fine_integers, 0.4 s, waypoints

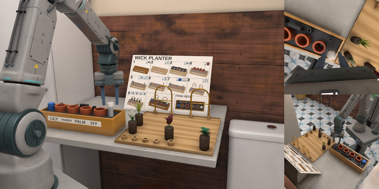R 494 149 127, 0 0 -100, 75 -66 0, 41. Camera -190 -641 427, 72 65 -25, 67 -75 -2
49428,14930,12740,-28567,-13023,-58,4099

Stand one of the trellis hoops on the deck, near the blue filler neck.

55023,13896,17345,-28910,-11589,-990,8099
